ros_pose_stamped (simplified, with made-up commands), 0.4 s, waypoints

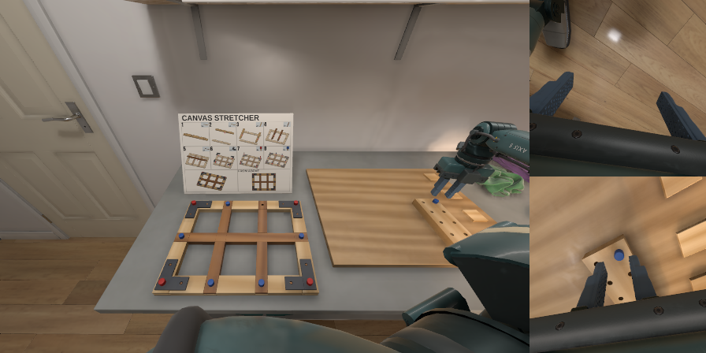R 319 -726 918, 0 0 -100, -57 -82 0, 30. L 21 369 402, 1 -1 -100, -1 100 -1, 110. Base. Head -20 39. Camera 110 -29 1342, 73 -27 -63, -34 -94 0
right_pose: {position: {x: 0.3188, y: -0.7257, z: 0.9178}, orientation: {x: -0.954, y: 0.300, z: 0.000, w: 0.002}}
right_gripper: {position: 0.0302}
left_pose: {position: {x: 0.0206, y: 0.3694, z: 0.4023}, orientation: {x: -0.005, y: 1.000, z: -0.004, w: 0.003}}
left_gripper: {position: 0.1100}
base: {forward: 0.0000, left: 0.0000, turn_left: 0.000}
head: {pan: -0.350, tilt: 0.685}

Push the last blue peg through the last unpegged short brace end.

right_pose: {position: {x: 0.3181, y: -0.7286, z: 0.8877}, orientation: {x: -0.954, y: 0.299, z: 0.000, w: -0.001}}
head: {pan: -0.347, tilt: 0.686}
